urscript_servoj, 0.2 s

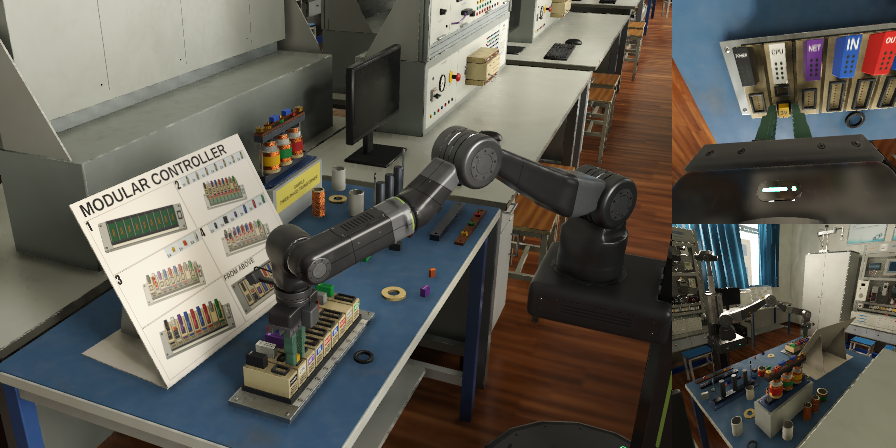R joints -58 74 29 0 77 57, 505 599 85, 0 0 -100, 3 -100 0, 21. Torso joints 488. Base. Camera -96 1613 886, 41 -81 -41, -89 -45 -1
servoj([-1.0188, 1.2877, 0.4996, 0.0009, 1.3485, 0.9925])
rq_move(207)
set_torso([0.488])
set_base([0.000, 0.000, 0.0000])

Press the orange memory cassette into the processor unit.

servoj([-1.0171, 1.2640, 0.5089, 0.0010, 1.3626, 0.9908])
rq_move(191)
set_base([0.000, 0.000, 0.0002])
